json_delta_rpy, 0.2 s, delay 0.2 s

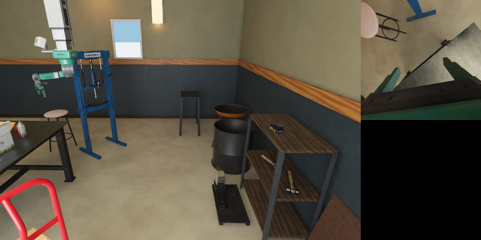R 474 -184 322, 5 -22 -97, -84 51 -16, 110. Base. Camera -1215 2317 954, 0 -93 -36, -100 0 0

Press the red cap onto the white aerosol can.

{"base": {"forward": 36.6, "left": -0.9, "turn_left": 0.0}}
